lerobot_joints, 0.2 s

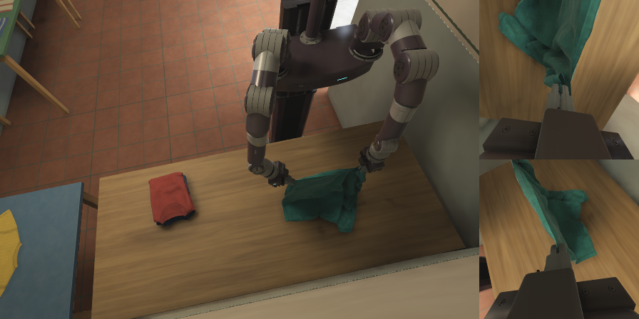R joints 23 55 44 69 -108 -44 17, 449 -192 1021, 20 64 -75, 96 -30 0, 3. L joints -9 54 26 84 0 15 -80, 456 125 1026, 0 0 -100, -100 -2 0, 5. Torso joints 991. Base. Camera 813 -404 2073, -44 1 -90, 18 98 -7
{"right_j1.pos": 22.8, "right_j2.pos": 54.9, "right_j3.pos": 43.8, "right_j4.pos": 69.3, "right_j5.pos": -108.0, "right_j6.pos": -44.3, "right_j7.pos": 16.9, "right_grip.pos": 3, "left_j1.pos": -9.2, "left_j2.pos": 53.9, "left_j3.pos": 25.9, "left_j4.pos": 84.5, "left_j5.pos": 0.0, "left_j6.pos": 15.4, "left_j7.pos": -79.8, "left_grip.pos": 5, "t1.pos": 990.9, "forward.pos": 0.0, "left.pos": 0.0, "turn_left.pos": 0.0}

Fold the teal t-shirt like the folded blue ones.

{"right_j1.pos": 23.7, "right_j2.pos": 56.7, "right_j3.pos": 46.1, "right_j4.pos": 68.7, "right_j5.pos": -106.5, "right_j6.pos": -42.5, "right_j7.pos": 12.8, "right_grip.pos": 0, "left_j1.pos": -9.7, "left_j2.pos": 55.4, "left_j3.pos": 28.4, "left_j4.pos": 85.4, "left_j5.pos": -0.2, "left_j6.pos": 10.4, "left_j7.pos": -79.2, "left_grip.pos": 5, "t1.pos": 991.0, "forward.pos": 0.1, "left.pos": 0.0, "turn_left.pos": 0.0}
